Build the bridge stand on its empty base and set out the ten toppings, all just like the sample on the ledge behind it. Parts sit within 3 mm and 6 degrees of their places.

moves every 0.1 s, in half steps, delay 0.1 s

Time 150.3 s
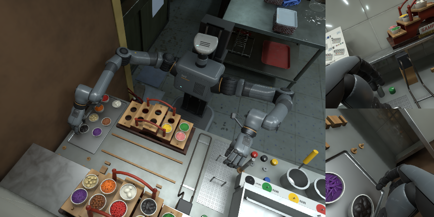C557 R391759381482598505465498406039t517508624i527583625m506544575r487540567e445721482 L579724325462588471526541587036t517480624i526427625m506427625r485427621e671723410

hold
hold
R502520500i500497500
R502538502t500502500i499495500
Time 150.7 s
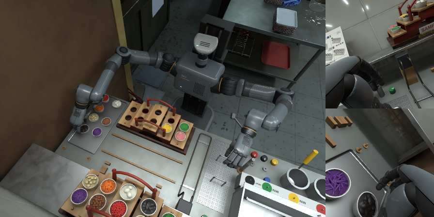C557 R392760382482598504467498406039t517508624i527583625m506544575r487540567e445721485 L579725325462588471526541587036t517480624i526427625m506427625r485427621e671723410

R500536502
R500520500t500502500i499495500
R502510500t500502500i500501500
R500502500t500503500
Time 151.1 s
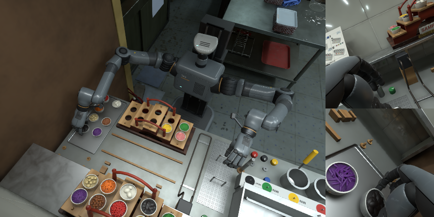C557 R392767382482598505467499406035t517510624i526578625m506544575r487540567e444723486 L579724325462588471526541587036t517480624i526427625m506427625r485427621e672723410

R500492500t500501500i500497500
R500482500t500504500i499492499m500500497r500500498
R500462500r500500497e506482497
R500450500t500506499i499493499m500500497
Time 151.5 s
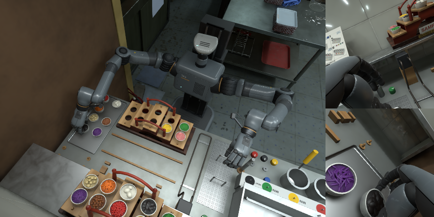C557 R392765382482598505467499406034t517510624i526577625m506544573r487540566e444723486 L579725325462588471526541587036t517480624i526427625m506427625r485427621e672723410

R502462500t501507499m500500497r500500497
Rm500500497r500500497
Rm500500497r500500497
hold
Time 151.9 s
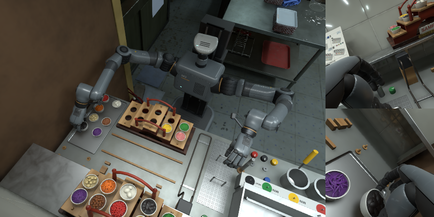C557 R393758382482598505467498406033t516511623i526577625m506544569r487540562e445720485 L579725325462588471526541587036t517480624i526427625m506427625r485427621e671723410

R502496500t501506500m500500497r500501498
R520482502500504500500
R544466502500510500500
R570452502500514500500m500500498r500501498
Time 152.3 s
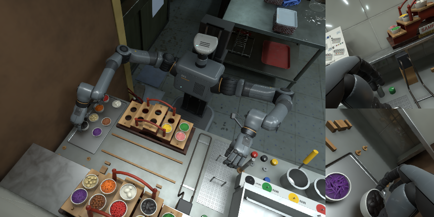C557 R395756382483598505465498406034t516511623i526577625m506544566r487541560e445719485 L579725324462588471526541587036t517480624i526427625m506427625r485427621e671723410

R588446501500518500500
R594444500500520500500
R594444500500520500500
R596444500500520498500
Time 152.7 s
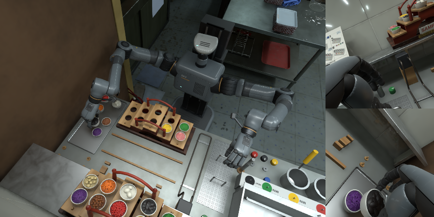C557 R414745383483598507452498412034t516511623i526577625m506544565r487542558e446715489 L579725325462588471526541587036t517480624i526427625m506427625r485427621e671723410

R596444502502520498500e515468487
R596444502502520500500e518464481
R596444502502522500500
R596446502502522498500
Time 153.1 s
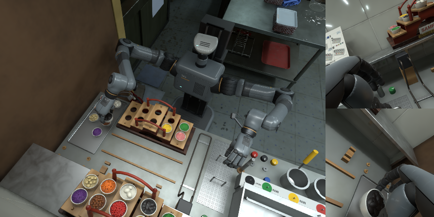C557 R435732383484598509439497420034t516511623i526577625m506544565r487542558e449709488 L579724325462588471526541587036t517480624i526427625m506427625r485427621e671723410

R596446502502520498500
R598450500502520500500
R600458500500522500500e533462461
R604466501500522500500e539460459
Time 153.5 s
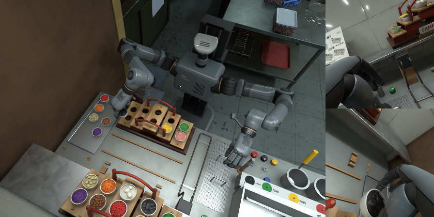C557 R456721383486598512427498431034t516511623i526577625m506544565r487542558e454702481 L579725325462588471526541587036t517480624i526427625m506427625r485427621e671723410

R606472503502522500500e544460457
R606478503502522498500e555450462
R608484501500524498500e571438472
R608494503500524500500e584434479
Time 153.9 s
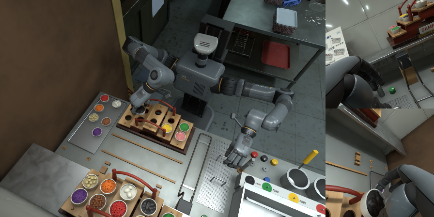C557 R479716384489598514417498445034t516511623i526577625m506544565r487542558e464693472 L579725325462588471526541587036t517480624i526427625m506427625r485427621e671723410

R606508503502522500500e590438483
R602522502500522500500e592448483
R598534502500522500500e580466474
R594544502500522498500e565484465
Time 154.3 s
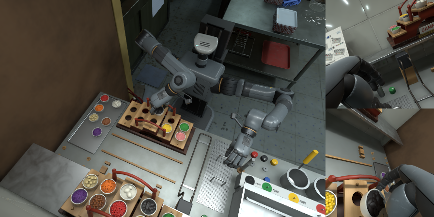C557 R502719385490598516408497460034t516511623i526577625m506544565r487542558e483679468 L579725325462588471526541587036t517480624i526427625m506427625r485427621e671723410

R586552501500518498500
R552560500500512500500
R518560501
R500538500
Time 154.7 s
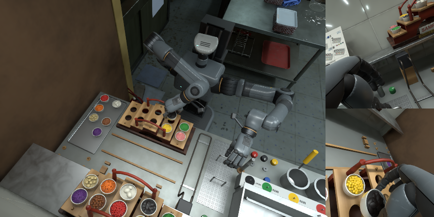C557 R518731385492598517404497471034t516511623i526577625m506544565r487542558e494678461 L580725324462588471526541587036t517480624i526427625m506427625r485427621e671723410

R498512500
hold
hold
R500512504
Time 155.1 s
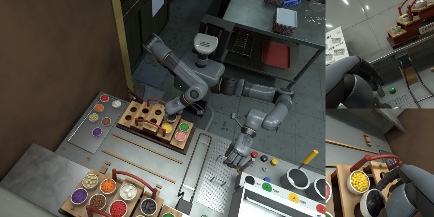C557 R517734385493598517404498471034t516511623i526577625m506544565r487542558e493679460 L579725325462588471526541587036t517480624i526427625m506427625r485427621e671723410

R502528506
R502532506502500500500
R502528506
R502520504
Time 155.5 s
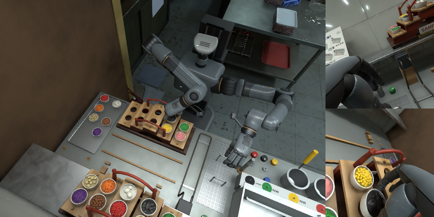C557 R518740386493598517404498471034t516511623i526577625m506544565r487542558e493679459 L579725325462588471526541587036t517480624i526427625m506427625r485427621e671723410

R500512502e504498502
hold
hold
hold
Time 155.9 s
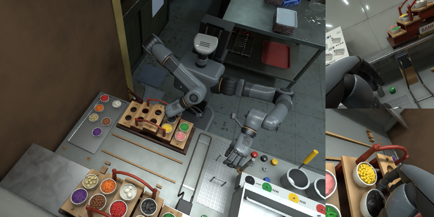C557 R518742386493598517404498471034t516511623i526577625m506544565r487542558e493679459 L579725325462588471526541587036t517480624i526427625m506427625r485427621e671723410

hold
R500500500t501503500i500497500
Rt500499500i500499500
Ri500501500
Rt500498500i500502500
Rt500498500i500503500
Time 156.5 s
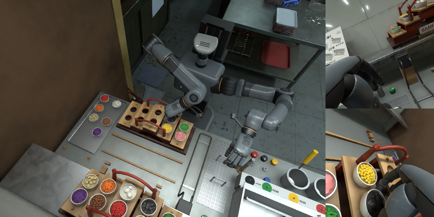C557 R518742386493598517404498471035t516509623i526578625m506544565r487542558e493679459 L579725325462588471526541587036t517480624i526427625m506427625r485427621e671723410

Rt500497500i500503500
Ri500504500m500500502r500500501
Rt500501500i500504500m500499505r500499505
R500484500m500499507r500498506
R500456500m500500506r500499506
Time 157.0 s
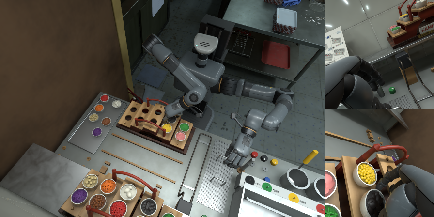C557 R518742386493598517404498471040t516507623i527583625m506544567r487542559e493679459 L579725325462588471526541587036t517480624i526427625m506427625r485427621e671723410

R496428500m500501505r500500504
R490410501r500500503
R464418499498498500500m500500502
R426442496496494498500e465498533
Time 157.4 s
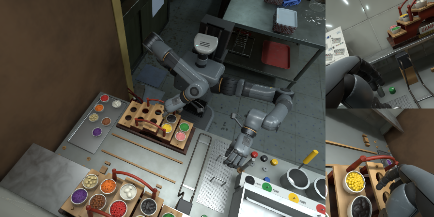C557 R517728386493598517404498471039t516508623i527584625m506544574r487540566e493678462 L579725325462588471526541587036t517480624i526427625m506427625r485427621e671723410

R398468494496494498500e449506536
R390480493496494498500e443512533
R388492493496494498500e443518531
R392504493494494498500e443522531
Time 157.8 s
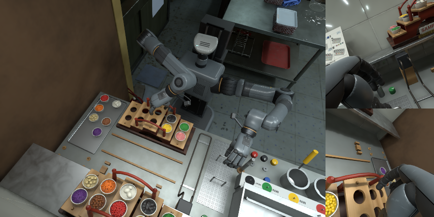C557 R497719385494599514406499467039t516508623i527584625m506544575r487540566e484679469 L579724325462588471526541587036t517480624i526427625m506427625r485427621e671723410

R392518493494494498500e445526530
R392528493494494498500e450528528
R394534493494494498500e452530526
R398540494494494500500e456530522
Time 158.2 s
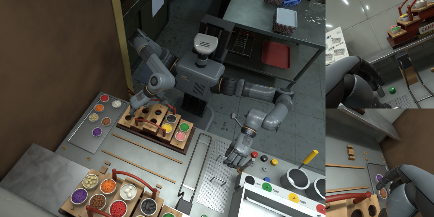C557 R474722383496599511407500463039t516508623i527584625m506544575r487540566e472684475 L579725325462588471526541587036t517480624i526427625m506427625r485427621e671723410

R398546494496494500500
R400548494496494498500
R402552492494494498500
R404558492494496498500
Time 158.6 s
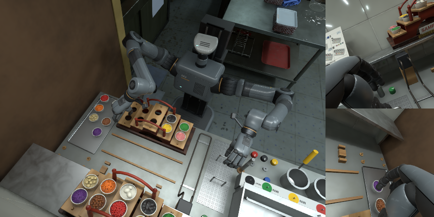C557 R451732381497600508409501458039t516508623i527584625m506544575r487540567e462691479 L579724325462588471526541587036t517480624i526427625m506427625r485427621e671723410

R406560494494496500500e475530510
R408560492494494500500e477528508
R408558492494494498500e478530502
R406562494494496498500e478532498
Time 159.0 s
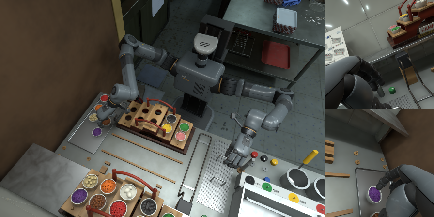C557 R431745380498600504411500455039t516509623i527584625m506544575r487540567e456699482 L579725325462588471526541587036t517480624i526427625m506427625r485427621e671723410

R420560493494496500500e482530497
R444556495496496500500
R470540498
R490518499
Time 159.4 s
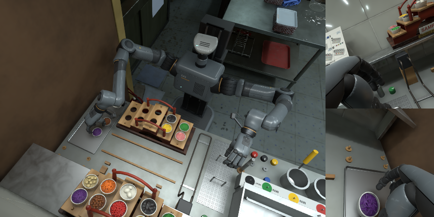C557 R413759378500600502413501452039t516509623i527584625m506544575r487540567e452706480 L579725325462588471526541587036t517480624i526427625m506427625r485427621e671723410

hold
hold
R500500500
R500504498t501502500i500497500
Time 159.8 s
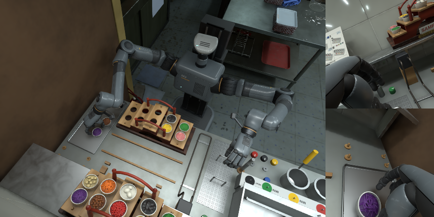C557 R412760378500600501412500452039t516509623i527584625m506544575r487540567e452706480 L579724325462588471526541587036t517480624i526427625m506427625r485427621e671723410

R500520498t500504500i499495500
R498534498
R498532498t500503500i500495500
R500520500t500503500i500499500
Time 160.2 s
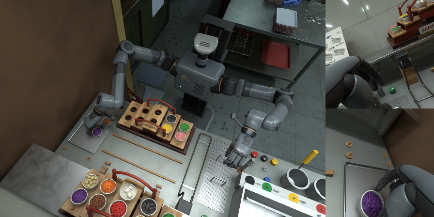C557 R412765378499600501412500452034t517511623i527580625m506544575r487540567e451708480 L579725325462588471526541587036t517480624i526427625m506427625r485427621e671723410

R500510500t501502500i500497500
R500504500t501505500i500494499m500500497r500500497
R500494500
R500484500t500507500i499493500m500500497r500500497
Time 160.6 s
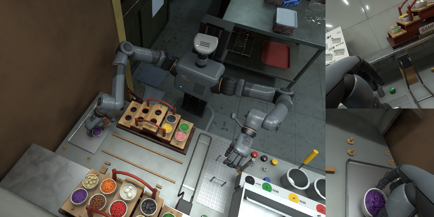C557 R412767378499600501413500452033t517512624i526579625m506544574r487540566e451708480 L579724325462588471526541587036t517480624i526427625m506427625r485427621e671723410

R500462500m500500497r500500497
R500448500m500500497r500500497e510482501
R502464500i499493499m500500497r500500497
R500486500
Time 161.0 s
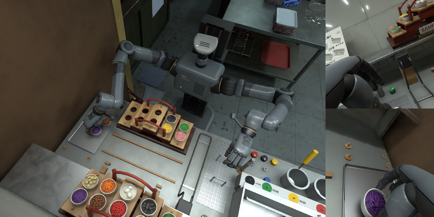C557 R412760378500600501412500452032t516512624i526578625m506544570r487540562e452706480 L579725325462588471526541587036t517480624i526427625m506427625r485427621e671723410

Rt502506500m500500497r500501498
hold
R506498502
R527486510500492502500t501507499m500501499r500501499
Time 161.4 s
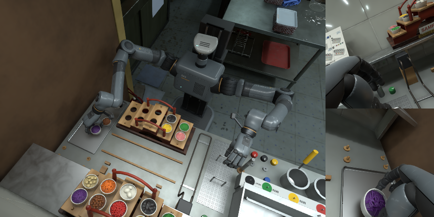C557 R412758378500600501412500452033t516512624i526578625m506544566r487541559e452705480 L579725325462588471526541587036t517480624i526427625m506427625r485427621e671723410

R551470520500482502500
R574458530500474500500
R589452537500470498500
R595452540500468498500
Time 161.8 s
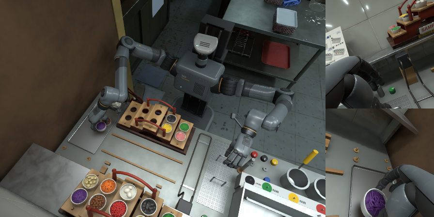C557 R422753382499600501419499442033t516512623i526578625m506545565r487542558e452704488 L579725325462588471526541587036t517480624i526427625m506427625r485427621e671723410

R597454540502466498500e505492557
R601460540502464498500
R599470540502466498500
R578492532502472498500
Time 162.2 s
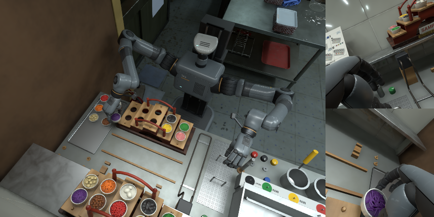C557 R443743390499600500436500423033t516512623i526578625m506545565r487542558e452703501 L579724325462588471526541587036t517480624i526427625m506427625r485427621e671723410

R555508521502480498500
R529510510500490498500
hold
hold
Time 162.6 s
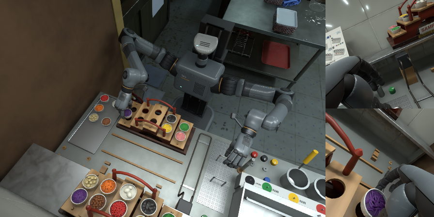C557 R456743395499600500448500414033t516512623i526578625m506545565r487542558e452705506 L579725325462588471526541587036t517480624i526427625m506427625r485427621e671723410

hold
R498516500
R498532500500500498500
R500534502
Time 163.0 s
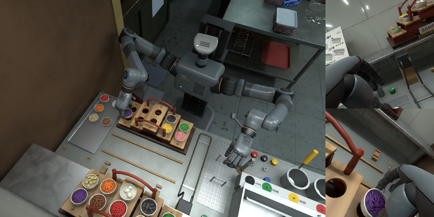C557 R456744395499600501448500414033t516512623i526578625m506545565r487542558e452705506 L579724325462588471526541587036t517480624i526427625m506427625r485427621e671723410

R500528502
R500520500
R500512500
R500506500
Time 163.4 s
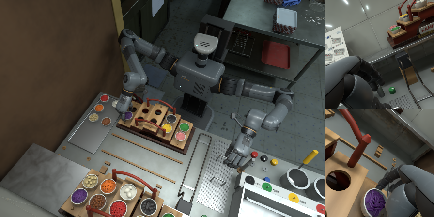C557 R455751396500600501448501414033t516512623i526578625m506545565r487542558e451707507 L579724325462588471526541587036t517480624i526427625m506427625r485427621e671723410

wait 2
Rt501503500i500497500
Rt500501500i500500501
Rt500499500i500501500
Rt500498500i500501500
Rt500498500i500502499
Rt500497500i500503500
Rt500497500i500505500
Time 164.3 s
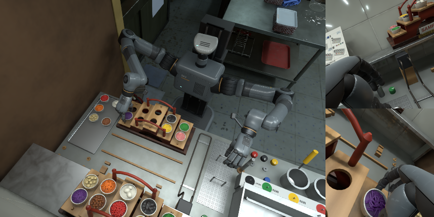C557 R456752395500600501448501414036t516509623i526579625m506545565r487542558e451707507 L579725325462588471526541587036t517480624i526427625m506427625r485427621e671723410

Rt500498500i500505500
hold
hold
R500484500t500501500m500499504r500499504
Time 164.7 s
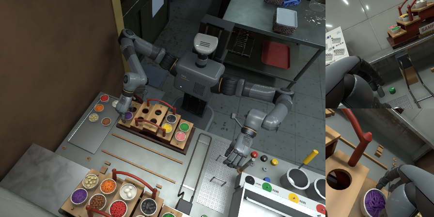C557 R455752395500600501448501414041t516507623i527585625m506545565r487542558e451707507 L579725325462588471526541587036t517480624i526427625m506427625r485427621e671723410

R500456500i500499500m500500506r500499505
R476454504498508498500t501501500m500500506r500499506e508490505
R431484510496520496500m500500505r500499505e501504510
R401512514495528494500e495516516
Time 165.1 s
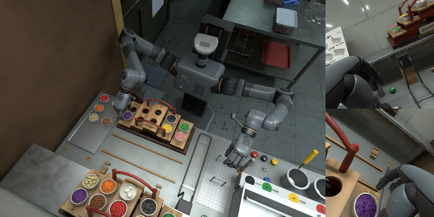C557 R449745396502600499442500418040t517508623i527584625m506544572r487541565e452707508 L580725325462588471526541587036t517480624i526427625m506427625r485427621e671723410

R388528515495530492500m500500503
R391530513493530491500
R391530513493532493500m500500501
R390528515495532494500
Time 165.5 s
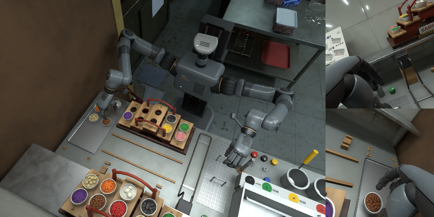C557 R425751399508599493425501434040t517508623i527584625m506544575r487540566e450711510 L579725325462588471526541587036t517480624i526427625m506427625r485427621e672723410

R390530515495532494500
R405534512494528496500
R431538508494520498500e497502490
R461532505496512498500
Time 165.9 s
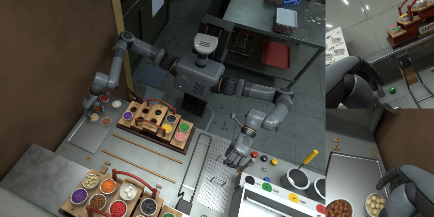C557 R406758402510599489414503449039t517508623i527584625m506544575r487540566e449712508 L579725325462588471526541587036t517480624i526427625m506427625r485427621e672723410

R486514503
hold
hold
hold
hold
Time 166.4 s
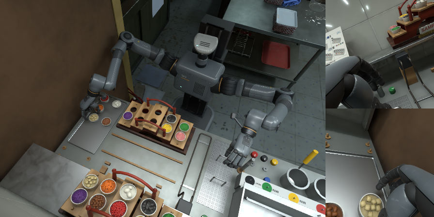C557 R403761402511599487413503452039t517508623i527584625m506544575r487540566e449712508 L579724325462588471526541587036t517480624i526427625m506427625r485427621e671723410

R502516500500500502500t500502500i500497500
R502532500t500504500i500495500
R500532500t500504500
R500522500t500504500i500495500
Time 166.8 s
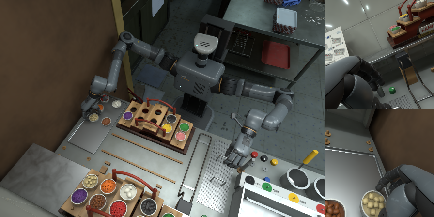C557 R403765402510599487413502452036t517511623i527581625m506544575r487540566e449713508 L579724325462588471526541587036t517480624i526427625m506427625r485427621e671723410

R500510500t500499500i500499500
Rt500503500i500496499m500500499r500500499
R500494500t500505500i499494499m500500497r500500497
R500484500t500506500
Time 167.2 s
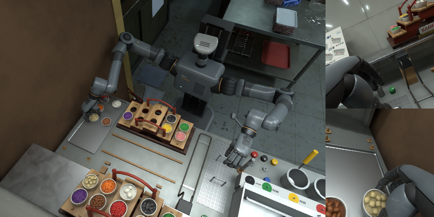C557 R403767402510599487413502452034t517511623i526579625m506544574r487540566e449713508 L579725325462588471526541587036t517480624i526427625m506427625r485427621e671723410

R500462500t501508500i500494500m500500497r500500497
R500450500m500500497r500500497
R502462500i499493500m500500497
Rm500500497r500500497
